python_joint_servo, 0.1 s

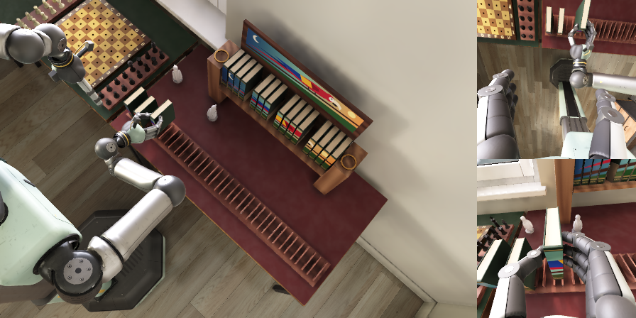R joints 69 0 -125 94 69 -94 146, 572 89 191, 91 0 -42, 0 -100 0, 19, tips 0 -22 144, 23 15 146, 0 15 146, -23 15 146. L joints 154 34 -123 114 -78 49 -109, 434 192 507, 0 0 -100, 0 -100 0, 126, tips 0 76 145, 23 -74 147, 0 -74 147, -23 -74 147. Torso joints 818. Base. Camera 302 -487 1552, 26 16 -95, 67 -74 6
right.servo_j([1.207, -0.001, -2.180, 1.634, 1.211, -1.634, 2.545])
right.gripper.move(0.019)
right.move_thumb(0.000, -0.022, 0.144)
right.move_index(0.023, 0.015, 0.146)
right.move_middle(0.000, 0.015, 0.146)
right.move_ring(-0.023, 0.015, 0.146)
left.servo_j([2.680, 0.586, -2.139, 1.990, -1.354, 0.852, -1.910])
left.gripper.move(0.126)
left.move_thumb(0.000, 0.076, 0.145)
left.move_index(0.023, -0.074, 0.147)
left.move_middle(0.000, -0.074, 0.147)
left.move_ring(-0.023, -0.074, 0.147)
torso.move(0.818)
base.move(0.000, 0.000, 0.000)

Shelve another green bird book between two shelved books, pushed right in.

right.servo_j([1.225, 0.136, -2.136, 1.730, 1.219, -1.571, 2.486])
right.gripper.move(0.005)
right.move_thumb(0.000, 0.003, 0.134)
right.move_index(0.023, 0.002, 0.141)
right.move_middle(0.000, 0.000, 0.140)
right.move_ring(-0.023, 0.002, 0.141)
left.servo_j([2.681, 0.586, -2.139, 1.992, -1.354, 0.852, -1.910])
